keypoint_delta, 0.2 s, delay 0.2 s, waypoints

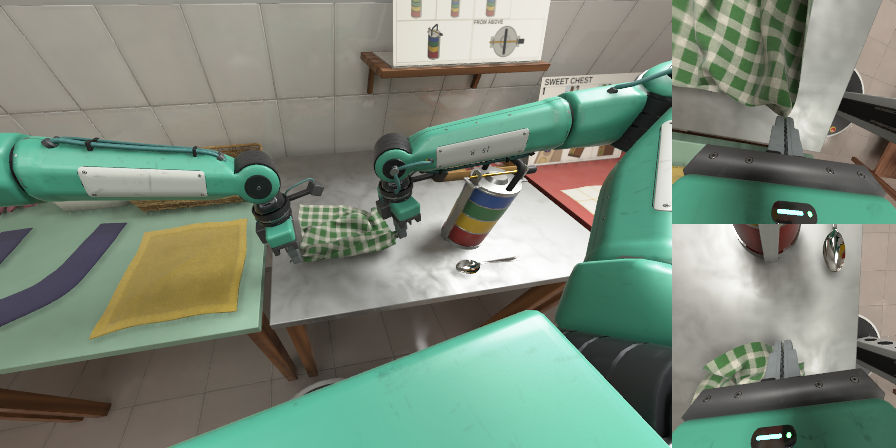R 163 422 370, 27 96 -5, 28 -13 -95, 2. L -90 420 293, 20 98 -8, 26 -14 -95, 2. Base. Camera 484, 0 73 68, 100 0 0

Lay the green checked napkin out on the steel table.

R502500494501500496499501504 L500500498499501505501500496 B500500500
